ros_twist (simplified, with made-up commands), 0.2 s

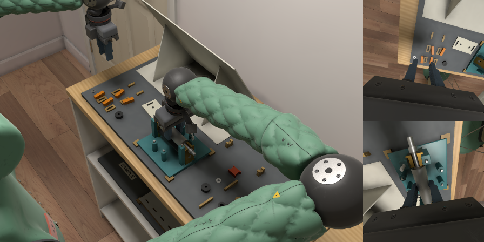R 567 88 89, -1 17 -99, -100 -5 0, 29. L 542 419 170, 0 0 -100, 5 -100 0, 30. Camera 109 -620 1033, 39 56 -73, 82 -57 -1

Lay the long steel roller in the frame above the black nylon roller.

right_twist: {linear: {x: -0.001, y: 0.002, z: -0.005}, angular: {x: -0.01, y: 0.01, z: 0.01}}
right_gripper: {position: 0.039}
left_twist: {linear: {x: 0.000, y: 0.000, z: 0.000}, angular: {x: 0.00, y: 0.00, z: 0.00}}
left_gripper: {position: 0.030}
